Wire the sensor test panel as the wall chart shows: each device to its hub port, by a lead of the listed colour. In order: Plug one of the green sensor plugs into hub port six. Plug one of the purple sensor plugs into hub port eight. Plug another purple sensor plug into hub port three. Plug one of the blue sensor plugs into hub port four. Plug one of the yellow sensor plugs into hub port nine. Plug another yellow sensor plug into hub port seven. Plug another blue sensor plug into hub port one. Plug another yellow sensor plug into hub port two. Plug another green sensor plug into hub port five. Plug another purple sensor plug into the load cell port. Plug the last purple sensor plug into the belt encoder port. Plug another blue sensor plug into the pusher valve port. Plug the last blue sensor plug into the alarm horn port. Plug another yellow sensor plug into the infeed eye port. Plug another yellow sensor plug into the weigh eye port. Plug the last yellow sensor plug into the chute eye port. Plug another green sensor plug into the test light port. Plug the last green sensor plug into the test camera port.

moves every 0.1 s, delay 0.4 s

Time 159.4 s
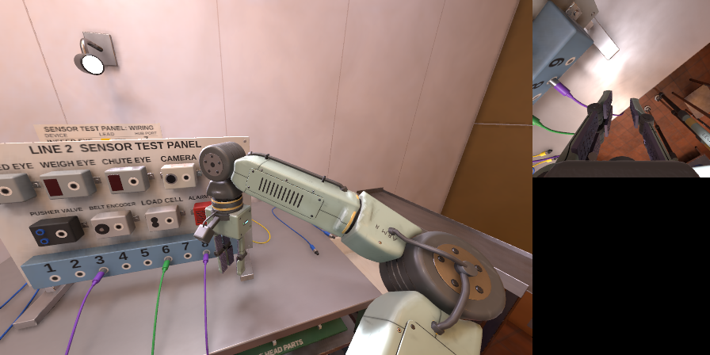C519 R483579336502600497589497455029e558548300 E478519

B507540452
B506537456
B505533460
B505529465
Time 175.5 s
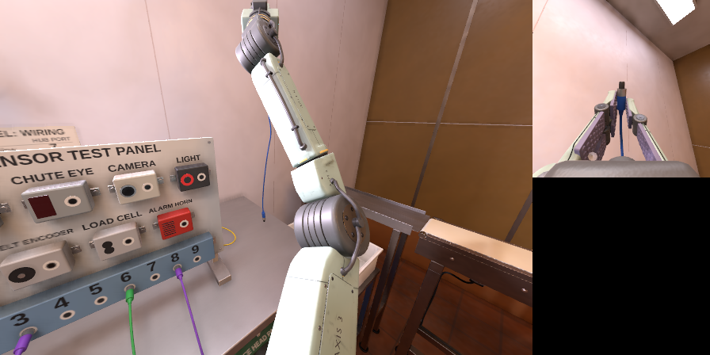C519 R499429407502439579600500498013e529542319 E478519

hold
hold
hold
hold
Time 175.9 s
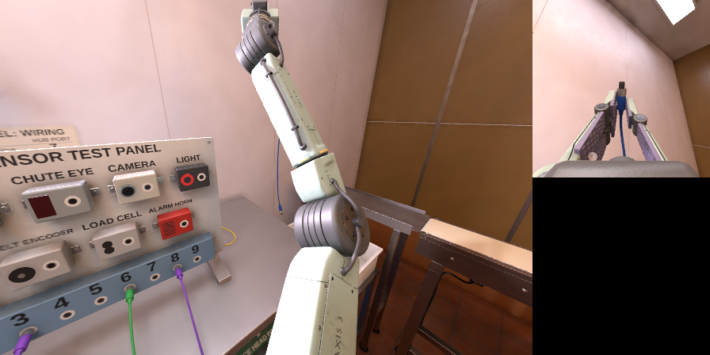C519 R499429407502439579600500498013e529542319 E478519

hold
hold
hold
hold
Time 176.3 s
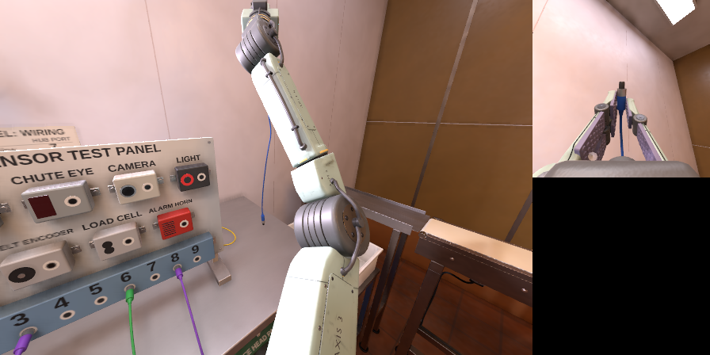C519 R499429407502439579600500498013e529542319 E478519

hold
hold
hold
hold
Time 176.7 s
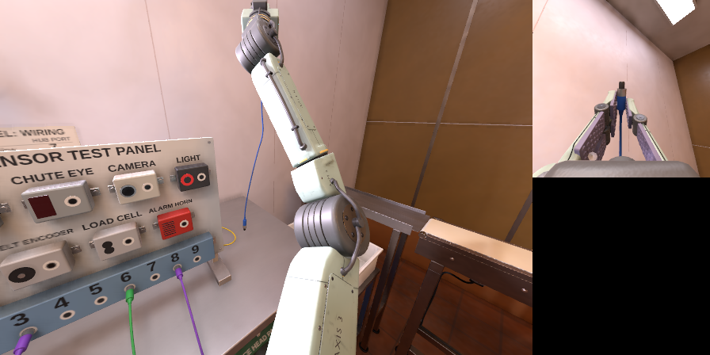C519 R499429407502439579600500498013e529542319 E478519

hold
hold
hold
hold
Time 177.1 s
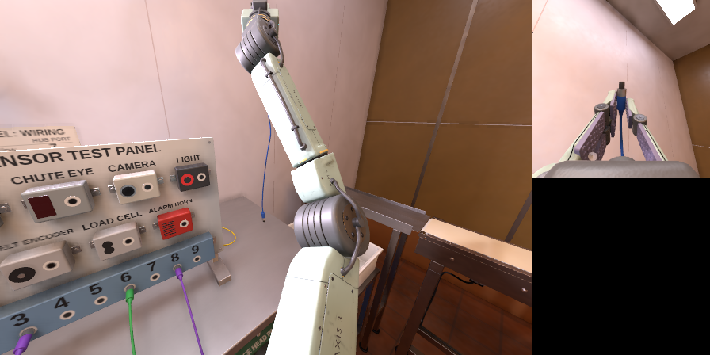C519 R499429407502439579600500498013e529542319 E478519

hold
hold
hold
hold
